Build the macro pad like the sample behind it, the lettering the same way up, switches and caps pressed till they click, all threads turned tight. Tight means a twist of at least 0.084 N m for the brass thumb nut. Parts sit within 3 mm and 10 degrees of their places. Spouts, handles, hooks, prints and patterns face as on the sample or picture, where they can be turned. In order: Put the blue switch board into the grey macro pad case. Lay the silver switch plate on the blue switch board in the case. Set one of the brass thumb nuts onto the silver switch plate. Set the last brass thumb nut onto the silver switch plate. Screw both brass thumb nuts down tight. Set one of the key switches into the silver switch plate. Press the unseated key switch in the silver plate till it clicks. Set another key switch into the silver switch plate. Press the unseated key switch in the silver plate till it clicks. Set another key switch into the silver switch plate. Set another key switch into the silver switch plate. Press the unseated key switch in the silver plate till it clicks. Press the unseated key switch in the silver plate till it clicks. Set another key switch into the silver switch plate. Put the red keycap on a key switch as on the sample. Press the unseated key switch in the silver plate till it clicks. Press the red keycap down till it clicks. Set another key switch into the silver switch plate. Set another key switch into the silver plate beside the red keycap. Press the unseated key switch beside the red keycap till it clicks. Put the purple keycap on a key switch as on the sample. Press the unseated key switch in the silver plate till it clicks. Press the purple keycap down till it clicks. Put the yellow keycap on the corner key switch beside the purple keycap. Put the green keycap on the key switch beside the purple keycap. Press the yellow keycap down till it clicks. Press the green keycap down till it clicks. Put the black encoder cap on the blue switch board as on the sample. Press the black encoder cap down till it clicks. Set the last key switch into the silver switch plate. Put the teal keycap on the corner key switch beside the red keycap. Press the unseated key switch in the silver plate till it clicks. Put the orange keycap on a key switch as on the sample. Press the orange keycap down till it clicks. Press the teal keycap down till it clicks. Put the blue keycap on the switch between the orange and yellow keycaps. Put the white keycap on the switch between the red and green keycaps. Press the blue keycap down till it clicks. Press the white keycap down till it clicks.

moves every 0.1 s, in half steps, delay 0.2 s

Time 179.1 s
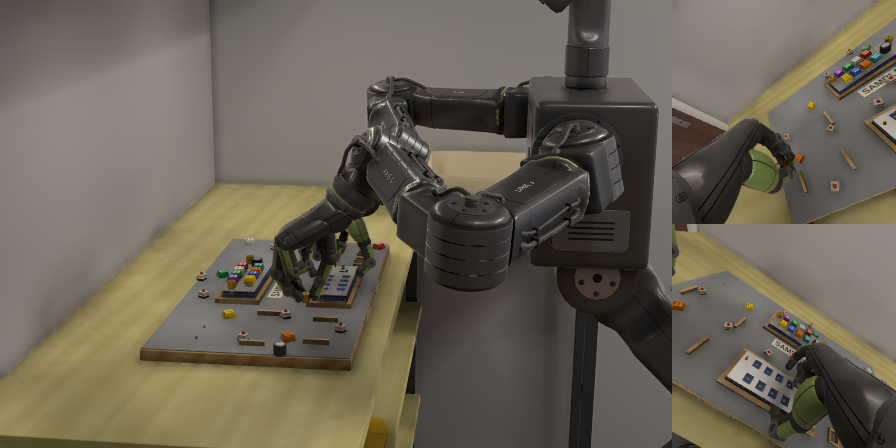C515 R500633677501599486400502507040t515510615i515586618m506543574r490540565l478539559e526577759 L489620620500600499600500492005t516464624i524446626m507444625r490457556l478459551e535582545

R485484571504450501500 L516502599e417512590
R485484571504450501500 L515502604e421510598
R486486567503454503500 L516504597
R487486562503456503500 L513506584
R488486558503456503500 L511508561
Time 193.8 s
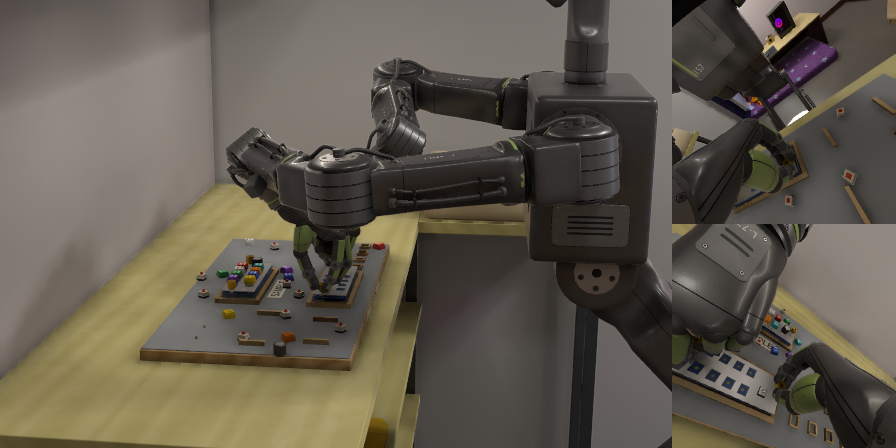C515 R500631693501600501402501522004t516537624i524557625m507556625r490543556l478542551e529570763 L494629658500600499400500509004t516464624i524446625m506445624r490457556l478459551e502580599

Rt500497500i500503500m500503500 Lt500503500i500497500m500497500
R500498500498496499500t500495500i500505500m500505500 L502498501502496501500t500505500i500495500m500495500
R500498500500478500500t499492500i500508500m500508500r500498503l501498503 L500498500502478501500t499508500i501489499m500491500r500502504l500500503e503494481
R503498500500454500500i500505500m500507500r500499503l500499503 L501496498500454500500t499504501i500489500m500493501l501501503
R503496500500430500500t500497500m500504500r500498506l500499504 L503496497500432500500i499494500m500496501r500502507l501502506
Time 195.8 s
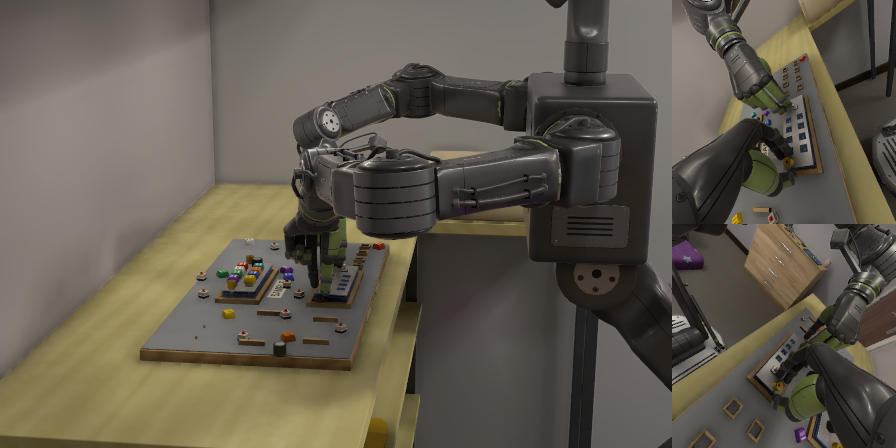C515 R499631693502600501517501401023t515528624i523567625m506566625r490540566l479539559e538574775 L494630657499600499527499404022t515471625i523435625m506435625r490460566l479461559e517573562

R502498501502428501500 L503496503500428500500
R500500500502422501500t500503500i500497500m500497500e458502438 L502500501500420500500t500497499i500503500m500503500
R498500499500414500500t500505499i500499500m500499500 L499500502500412500500t500494499i500501500m500502500
R501502498500410500500t501509498i500497499m500498500r500500497l500501498e458494426 L499498502500410500500t500494500i500504500m500504500
R503500500500422500500t501511497i499496499m500497499l501500497 L502498501499424502500t500496500i500504500m500505500
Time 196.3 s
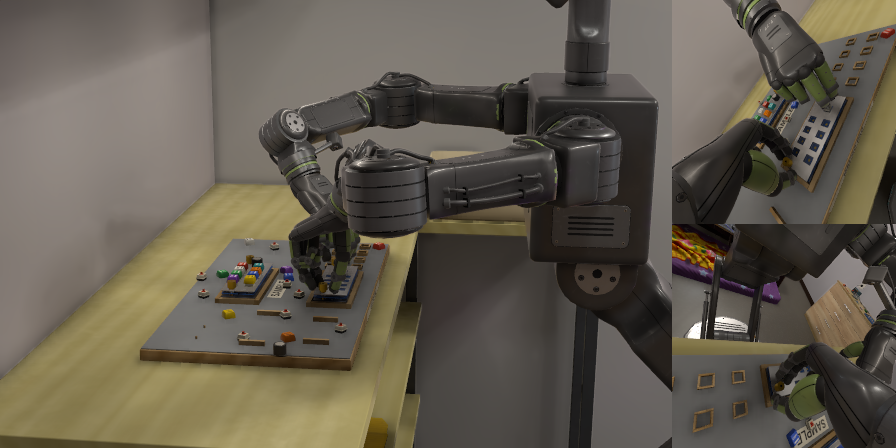C515 R500631693502600501577500436019t515529624i524564625m506563624r490540566l479539559e528576762 L494629657499600499582500443019t515470624i523436625m506436625r490460566l479461559e515574566

R503498500502440501500i499496499r500500497l501501497 L504498501499442502500t500496500i500504500m500505500e473504561
R503498500502466501500t500506498i500497499m500497499r500500497l501501498 L503498503500466500500t500495500i500505500m500505500
R503498500502494501500i500498500l501500498 L502500501498492499500t500497500i500504500m500505500
R504498501500522500500t500506499i500498500r500500497l500500498 L503500500498520499500t500501500i500505500m500505500
R504498501499546502500m500499500l500500498 L503500500500546500500t500497499i500501500m500501499
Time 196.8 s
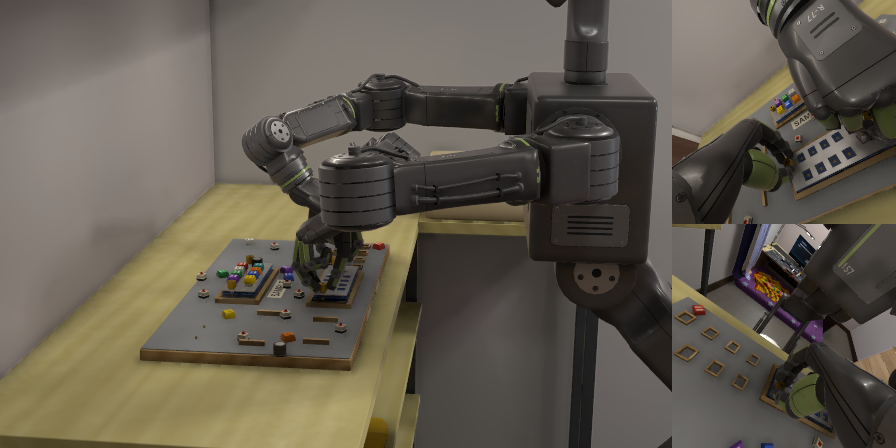C515 R499631693502600501599498485008t516537623i523560624m506559623r490540562l479540556e521575748 L494629658499600500600501492007t515465625i523442625m506442626r490460566l479461559e507576580

R503500500502570501500t500507498i500498499m500498500r500501497l500500498 L503502500500570500500t501492498i500502499m500502498r500500499e531490435
R504500501500588500500t501507498i500497499l500501498e534504565 L504502498500586500500t501487496i499503498m500504497r500500497l500500498
R504500501500590500500r500501498l500501498 L501500498500588500500t501486496i499505498m500505498
R503500500499582502500t501508498r500501498e543496564 L500500500500582500500m500506498r500500497l501500497
R503500500499574502500l500501499 L500498500503572500500t501488496r500500497
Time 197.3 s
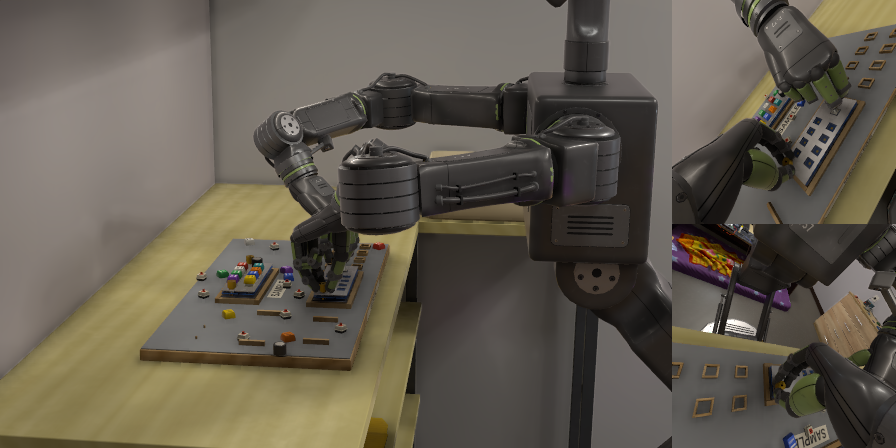C515 R500631693502600502574500432006t515537623i523559624m506558624r490541558l478541552e526576759 L494630658499600498579500439005t515463624i524443625m506443625r490460564l479461558e513574568

R503498500500570500500m500498500r500501499 L501498498503568500500r500500497l501500498
R503500500500566500500r499502499e535486542 L500498500500566500500r500500497l500500498
R503500500499566502500t502509497i499497500 L500498500500564500500
R503500500499566502500m500498499 L500498500502566501500r500500497l500500498
R501500498500566500500i499496499e528472526 L502500501502566501500
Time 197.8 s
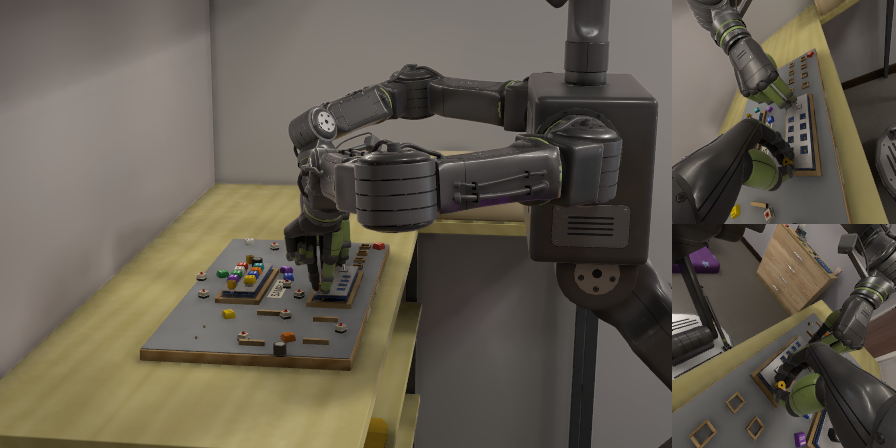C515 R500632693502600502515502401006t515537623i524559624m506558624r490543556l478542551e537574773 L494630658500600499524499403004t515463624i524443625m506444625r491460560l479460555e518572562

R501500498500566500500 L502500501500566500500t500488496r499499498l500499498
R501500498500564500500 L500498500500564500500
R501500498500560500500 L502498501500560500500
R501500498500558500500 L502500501500558500500r500498499l500499499
R503500500500560500500 L502498501500560500500
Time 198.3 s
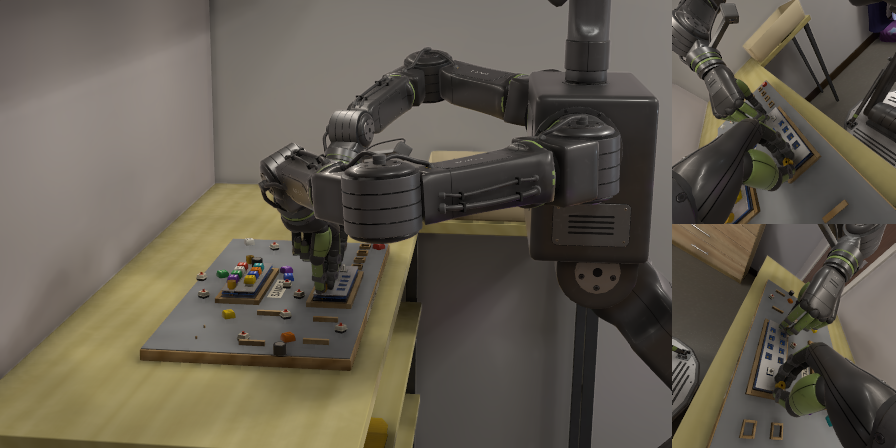C515 R500632693502600501455502411005t516537623i523558625m506557624r490543556l478542551e544567779 L494630658500600500464500407004t515463625i524444625m506444625r490460557l478459552e514576567

R503500500502564501500 L502498501499564502500
R501500498502570501500 L502500501499570502500e473498561
R501500498503578500500e463506466 L503498500499576502500
R501500498503586500500 L503498500497584500500
R500500497502590501500e440504434 L502498501497588500500
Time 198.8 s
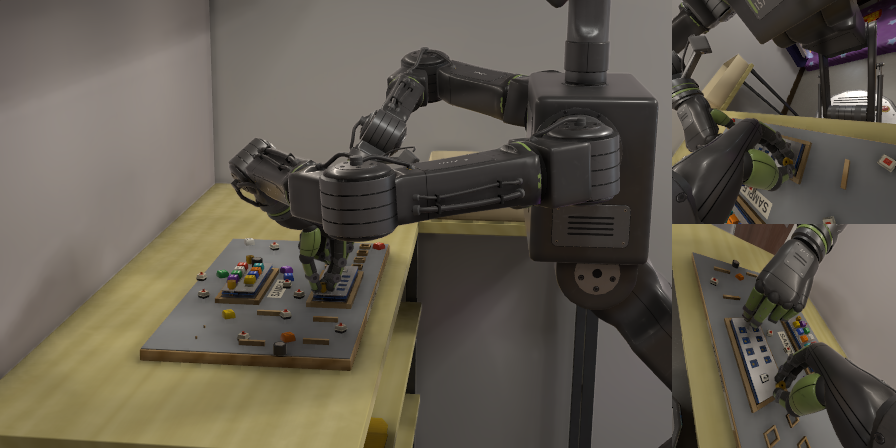C515 R500632693502600500411502454005t516538623i523558625m506558624r490543556l478542551e542567778 L494629658500600501417500444004t515463625i524443625m506444625r490458556l478459551e507579580

R498500499502580501500 L502498501497578500500
R498498499502560501500 L503498500499560502500
R500498500503534500500 L503498500499534502500
R500500500503512500500 L503498500
hold
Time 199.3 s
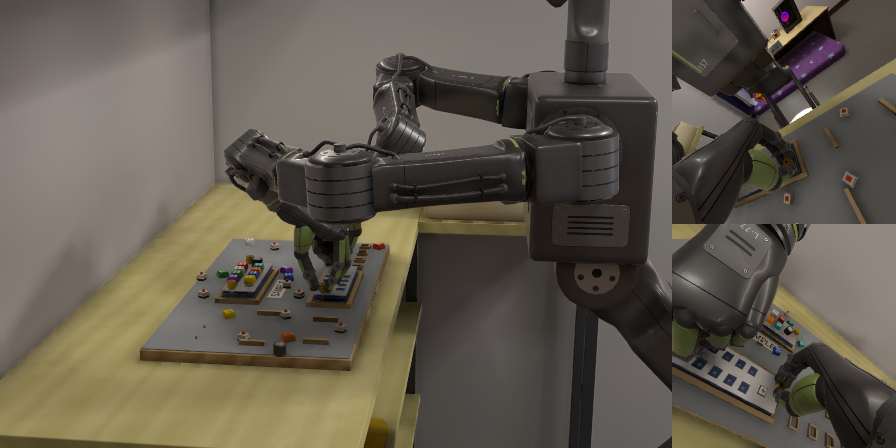C515 R500631693501600499402501519005t516538623i523558625m506558624r490543556l478542551e530568764 L494629658500600500400500506004t516463625i524443625m506444625r490458556l478459551e502579598

Lt499490497m500504498r500499499
Rt501507498i500497499 Lt499494498i499503499m500502499
R500498500t500502500i500499500m500499500 Lt500498500i500501500m500501500r499500500
Rt500499500i500501500m500501500 L503496500t500501500i500499500m500499500r500501500
R502498501t500497500i500503500m500504500 Lt500503500i500497500m500497500
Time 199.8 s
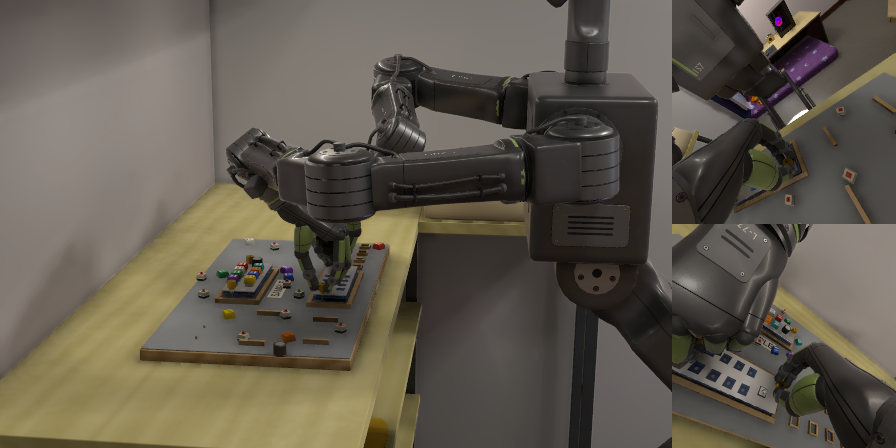C515 R500631693501600500402501521006t516538623i523558625m506558624r490543556l478542551e529568763 L494629658500600500400500509005t515464625i524443625m507444625r490457556l478459551e502579599

R502498501500496500500t500496500i500505500m500505500 L501498498500496500500t500504500i500495500m500495500
R503496500500478500500 L501498498500478500500t500508500i500491500m500491500r500502503l500500503
R503496500500454500500t500497500i500502500r500499501l500499501e529492537 L501496498500454500500t500505500i500494500m500493500r500501506l500501503
R503498500500430500500t500497500i500501500m500502500r500499502l500500503 L501496498500432500500i500497500m500496500r500501505l501503504e511500446
R502498501500414500500t500497501i500501501m500502501r500498506l501498505 L503498497500416500500l501502504
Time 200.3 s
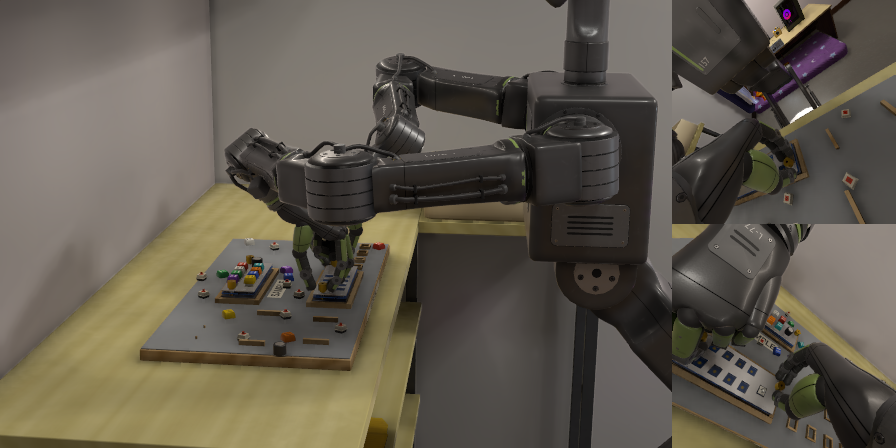C515 R500631693502600501400502510015t515533624i524563625m506563624r490543556l478542551e530568764 L494629658500600499400500497020t515471625i524436625m507436626r490460558l478459553e502579597

R502496501499412502500t500497501r500499504l501499503 L504498498500414500500r500499504l500500503
R500498500497418500500i500501500m500501501r500499507l501498505 L501498498502420501500l500499503e525498430
R501498498498428499500t500499500 L501498498502430501500r500500502l500500502
R500496500499436502500r500499503 L503498497500436500500r500500502
R500496500499440502500r500500502l500500501 L503498497500440500500r500501501
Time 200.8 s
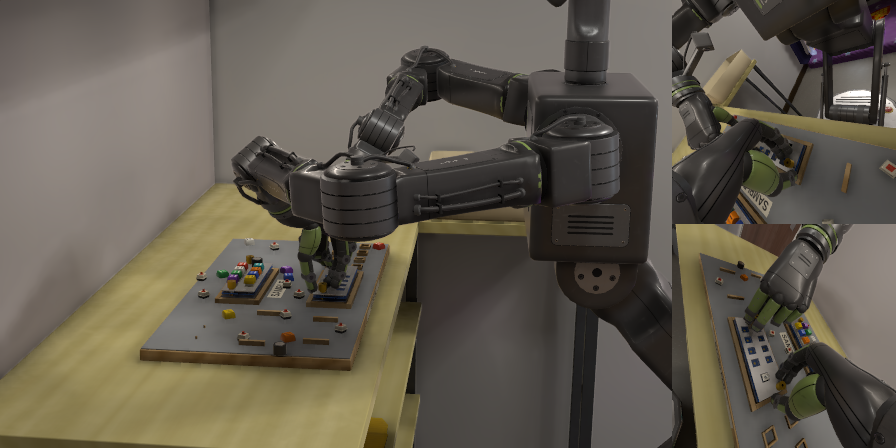C515 R500632693502600501421503438021t515529625i524564625m506565625r490541563l478539557e542566778 L494629658499600499429499430023t515472625i524435625m507434626r490459564l478460558e507579579

R500498500499440502500 L501498498500442500500l500500501e523488457
R500498500500440500500 L503498500500442500500
R502498501500438500500 L503498500500442500500e520480467
R503498500500434500500 L503498500502438501500
R501498498500432500500 L503498500502434501500
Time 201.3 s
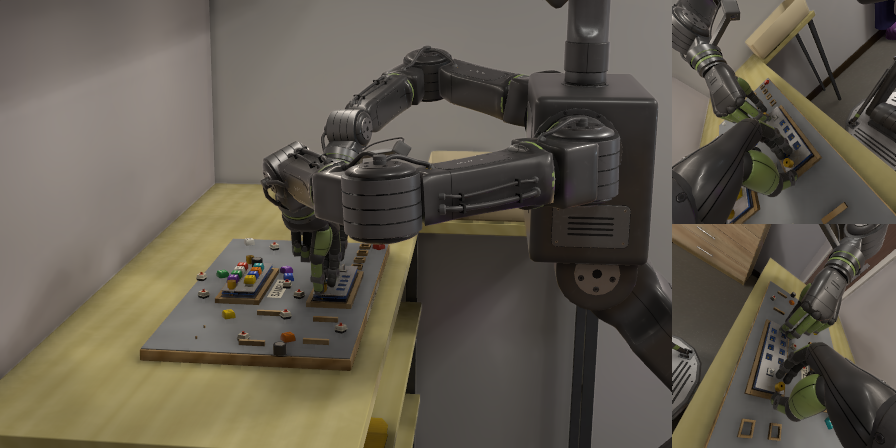C515 R500631693502600502468502405021t515529624i524565625m506565625r490540566l478539559e543566779 L494629658500600499478499402023t515472625i524435625m507434626r490460566l478461560e514576567

R501498498500434500500 L504498498501436498500
R503498500499434502500e467516467 L503498500501436498500e506480492
R503500500499434502500 L504500501498436499500
R501500498500434500500 L504498501500434500500
R500498500500428500500e457506446 L502496501500428500500
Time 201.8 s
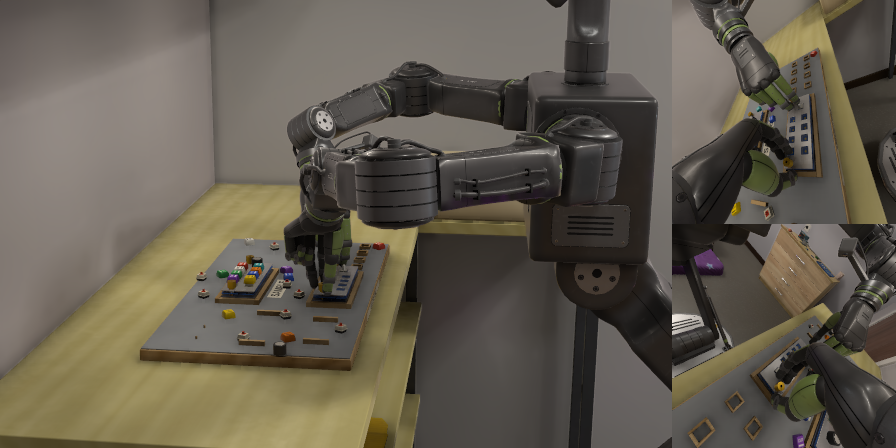C515 R500631693502600501530501405021t515529624i523565625m506565625r490540566l478539559e536573773 L494630658499600499538500408023t515472625i524435625m507434626r490460566l478461560e518571562

R500498500500422500500t500503500i500497501m500497500 L500498500500422500500t500498500i500501500m500501500
R501498498502414501500t500505499i500499500m500498499r500500499 L502500501500414500500t500493498i499503499m500503499l501500499
R504500498502408501500t500509498i500497499m500497499r500500497l501500498e460500430 L502498504500410500500t500494500i500505500m500505500l501500500e457502576
R503502500500420500500t501511497i499496498m500496499 L502498504499422502500t500495500i500505500m500505500
R502500501500440500500t501509497i499496499r500500497l501501497 L502498501499440502500m500505500
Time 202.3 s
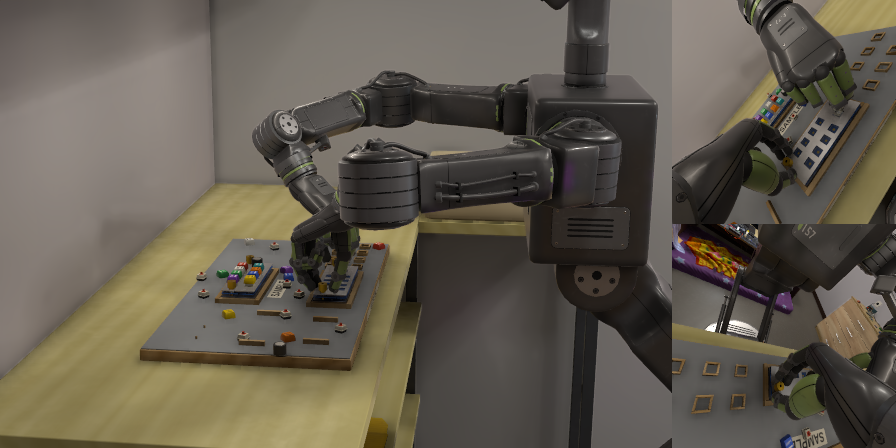C515 R500631693501600501587499450015t515532624i523563625m506561624r490540566l478539559e525575758 L494630658500600500590500457017t515468624i524436625m507436625r490460566l479461559e513573569

R503498500502468501500r500500497 L503500500500466500500t500495500i500505500m500506500
R503498500502494501500i500498500l501501498 L503498500500492500500i500505500m500505500
R504498501502522501500t500506499r500500497l500500498e506496515 L503498500497522500500t499500500i500505500m500500499
R504498501500548500500m500498500l500500498 L503500500497546500500t500497499i500501500m500502499
R504500501500572500500t500507498r500501497l500500498 L503500500500570500500t500492498i499502499m499504498l500500499e532492433
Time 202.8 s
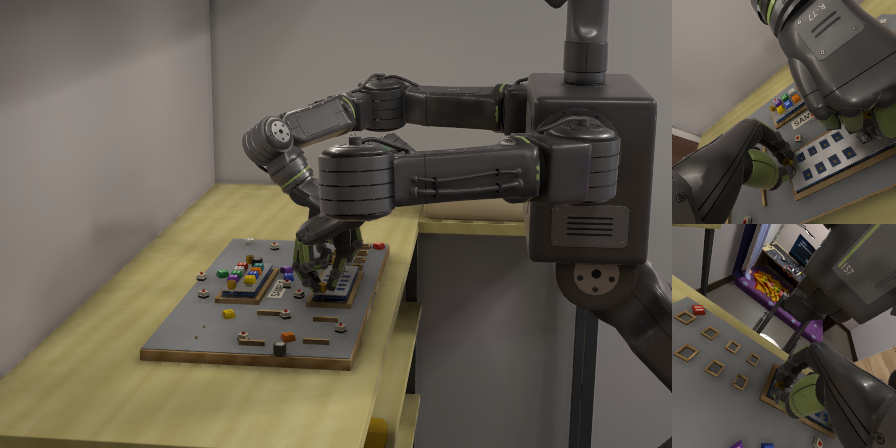C515 R499631693502600501598499482007t516537623i523560624m506558624r490540561l479540555e521575748 L494629658499600500599501490007t515464625i524443626m507442626r490460566l479461560e507573581

R504502501500588500500t500508497i500497499m500497499r500501497l500501498 L503500500501588498500t501488496i499504498m499507498r500500497l500500497
R503500500500590500500l500501498e542496572 L501500498501588498500t501486495i499506497m499507497
R503500500500584500500t501508498r500501498 L501500498500582500500r500500497l501500497
R503500500499578502500l500501499 L501498498502574501500t501488496r500500497l501499498
R503500500499572502500r500501499 L500498500503568500500l501500498
